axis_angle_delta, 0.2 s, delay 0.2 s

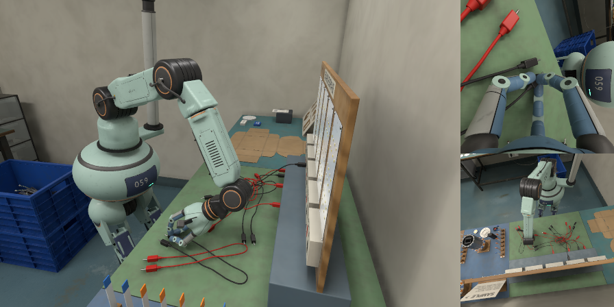R 362 -131 18, -70 -32 -64, -66 64 40, 6, tips 0 -12 145, 5 3 143, -12 9 146. Base. Camera 860 -543 556, -52 75 -40, 82 57 -1

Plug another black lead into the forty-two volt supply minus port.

position: 0.5 0.3 1.7; rotation: 0.99 -0.11 -0.10 0.1; gripper: 0.0; thumb: 0.0 0.4 -0.2; index: -0.1 0.1 0.0; middle: 0.7 -0.9 -0.5
base: 0.0 0.0 0.0
